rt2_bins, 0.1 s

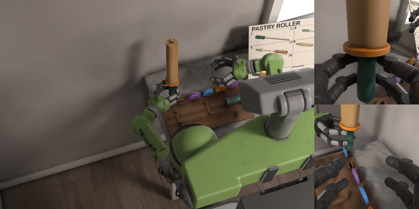R 590 -104 184, 37 81 -46, 91 -41 2, 57, tips 18 -37 146, 18 36 147, -18 37 146, -18 -37 146. L 614 87 133, 65 -74 -15, -74 -67 9, 22, tips 18 19 145, 18 -19 146, -18 -19 146, -18 19 146. Base. Camera -333 400 1710, 48 -12 -87, -30 -95 -3

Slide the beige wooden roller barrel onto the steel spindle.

0 129 113 118 119 131 143 140 128 128 128 128 128 128 128 128 128 128 128 128 128 128 128 128 128 128 240 128 128 128 128 128 128 128 128 128 128 128 128 128 128 128
